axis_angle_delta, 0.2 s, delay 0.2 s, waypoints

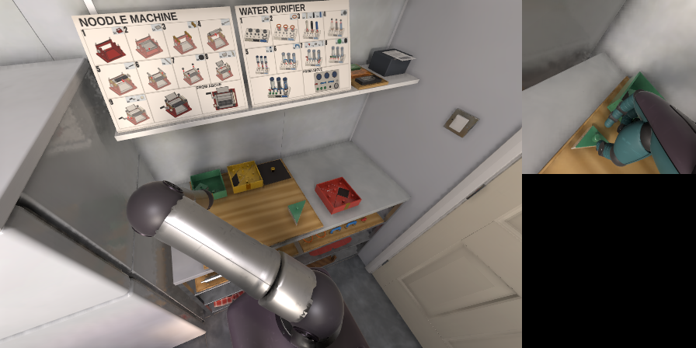R 587 222 894, 0 0 -100, 97 25 0, 11, tips 15 28 125, 15 66 126, 6 43 74, -10 40 66, -21 39 59. Base. Camera 17 129 1697, 63 -23 -74, -34 -94 0

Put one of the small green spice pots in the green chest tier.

position: -0.1 -0.1 -0.5; gripper: 1.2; thumb: 0.0 0.0 0.0; index: 0.0 0.0 0.0; middle: 0.1 0.0 -0.1; ring: 0.0 0.0 0.0; little: -0.1 0.0 -0.1
base: 0.1 0.0 0.0
